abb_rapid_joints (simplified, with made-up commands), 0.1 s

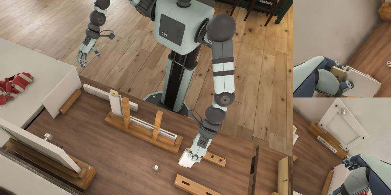R joints 147 42 42 122 53 4 -17, 492 -217 348, 0 0 -100, 100 0 0, 81, tips 13 -10 103, 18 89 104, 3 90 105, -11 90 102. L joints 135 9 -36 104 -26 6 -5, 528 418 257, 1 0 -100, -97 -24 -1, 13, tips 15 -25 104, 19 -52 105, 3 -50 105, -11 -49 103. Torso joints 816. Base. Camera 865 418 1007, -47 -35 -81, -64 77 4
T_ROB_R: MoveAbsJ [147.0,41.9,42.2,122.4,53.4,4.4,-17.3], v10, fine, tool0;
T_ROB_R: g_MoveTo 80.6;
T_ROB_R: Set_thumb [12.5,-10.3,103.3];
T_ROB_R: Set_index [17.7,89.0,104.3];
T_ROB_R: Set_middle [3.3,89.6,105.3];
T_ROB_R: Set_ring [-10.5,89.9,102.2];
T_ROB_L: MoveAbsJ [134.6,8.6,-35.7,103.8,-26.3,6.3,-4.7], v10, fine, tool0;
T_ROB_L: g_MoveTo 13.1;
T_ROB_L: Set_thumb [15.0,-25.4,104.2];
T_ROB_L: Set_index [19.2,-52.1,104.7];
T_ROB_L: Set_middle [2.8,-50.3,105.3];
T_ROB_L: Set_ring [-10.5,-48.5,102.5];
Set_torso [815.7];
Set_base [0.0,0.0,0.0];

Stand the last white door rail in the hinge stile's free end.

T_ROB_R: MoveAbsJ [147.1,42.0,42.2,122.5,53.4,4.4,-17.3], v10, fine, tool0;
T_ROB_L: MoveAbsJ [139.9,0.3,-32.1,114.7,-23.3,10.0,-0.9], v500, fine, tool0;
T_ROB_L: g_MoveTo 0.3;
T_ROB_L: Set_thumb [17.1,-66.5,79.2];
T_ROB_L: Set_index [16.9,-28.7,92.8];
T_ROB_L: Set_middle [3.7,-36.5,98.1];
T_ROB_L: Set_ring [-9.6,-40.7,99.4];
Set_base [0.1,-0.1,0.0];
